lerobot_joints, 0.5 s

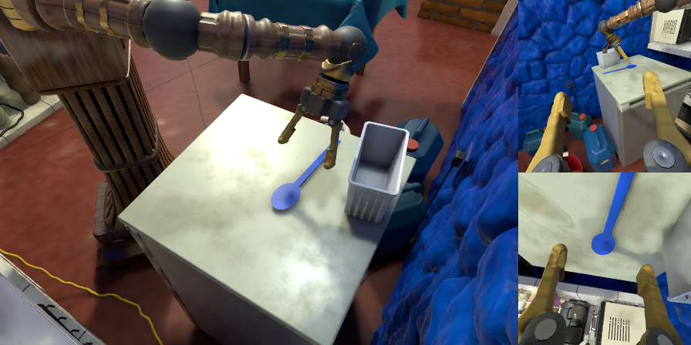R joints 94 43 64 49 -89 -98 -34, 500 -518 98, -39 -30 -87, 61 -79 0, 99. L joints 125 38 22 140 108 -51 -16, 372 47 233, 40 -91 -7, -90 -41 14, 100. Torso joints 411. Camera 320 -968 623, 11 62 -78, 97 -22 -4
{"right_j1.pos": 93.6, "right_j2.pos": 43.3, "right_j3.pos": 64.4, "right_j4.pos": 49.1, "right_j5.pos": -89.1, "right_j6.pos": -98.3, "right_j7.pos": -33.9, "right_grip.pos": 99, "left_j1.pos": 124.5, "left_j2.pos": 38.0, "left_j3.pos": 21.8, "left_j4.pos": 139.7, "left_j5.pos": 108.4, "left_j6.pos": -50.6, "left_j7.pos": -15.8, "left_grip.pos": 100, "t1.pos": 410.7}

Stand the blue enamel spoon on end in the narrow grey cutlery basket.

{"right_j1.pos": 83.2, "right_j2.pos": 40.0, "right_j3.pos": 66.6, "right_j4.pos": 41.2, "right_j5.pos": -90.0, "right_j6.pos": -91.4, "right_j7.pos": -35.5, "right_grip.pos": 30, "left_j1.pos": 124.6, "left_j2.pos": 38.0, "left_j3.pos": 21.7, "left_j4.pos": 139.7, "left_j5.pos": 108.4, "left_j6.pos": -50.6, "left_j7.pos": -15.8, "left_grip.pos": 100, "t1.pos": 410.7}
